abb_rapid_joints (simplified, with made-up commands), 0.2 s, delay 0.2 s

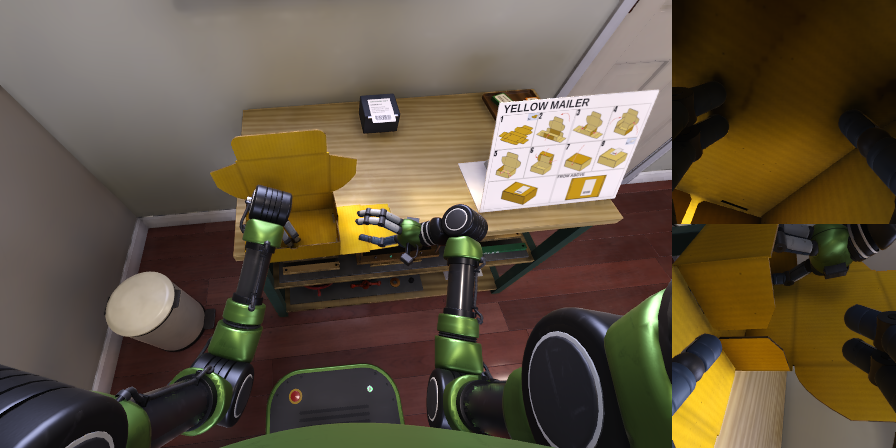R joints 15 -5 109 44 -99 -78, 481 -110 89, 30 95 -11, 3 11 99, 77, tips 0 -49 145, 12 45 146, -12 45 147. L joints -18 5 108 -24 -82 -130, 534 99 21, 6 -14 -99, 85 52 -2, 70, tips 0 44 145, 12 -43 147, -12 -43 147. Torso joints 529. Base. Head -5 59. Camera 98 -7 759, 51 -4 -86, -9 -100 0
T_ROB_R: MoveAbsJ [15.5,-4.7,109.5,44.2,-99.0,-78.1], v10, fine, tool0;
T_ROB_R: g_MoveTo 76.6;
T_ROB_R: Set_thumb [0.0,-48.8,145.3];
T_ROB_R: Set_index [11.5,44.9,146.5];
T_ROB_R: Set_middle [-11.5,44.9,146.7];
T_ROB_L: MoveAbsJ [-18.4,5.2,108.2,-23.9,-81.7,-130.3], v10, fine, tool0;
T_ROB_L: g_MoveTo 69.8;
T_ROB_L: Set_thumb [0.0,43.9,145.3];
T_ROB_L: Set_index [11.5,-43.3,146.5];
T_ROB_L: Set_middle [-11.5,-42.8,146.8];
Set_torso [529.0];
Set_base [0.0,0.0,0.0];
Set_head [-5.1,59.0];

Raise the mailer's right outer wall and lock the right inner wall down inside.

T_ROB_R: MoveAbsJ [29.7,-13.6,110.2,49.0,-96.4,-87.5], v300, fine, tool0;
T_ROB_R: g_MoveTo 75.1;
T_ROB_R: Set_thumb [0.0,-47.6,145.4];
T_ROB_R: Set_index [11.5,45.3,146.5];
T_ROB_R: Set_middle [-11.5,44.4,146.7];
T_ROB_L: MoveAbsJ [-18.2,4.8,107.0,-23.5,-80.7,-129.9], v40, fine, tool0;
T_ROB_L: Set_thumb [0.0,43.8,146.4];
T_ROB_L: Set_index [11.5,-44.2,147.7];
T_ROB_L: Set_middle [-11.5,-43.2,146.9];
Set_torso [528.2];
Set_base [0.0,0.1,0.0];
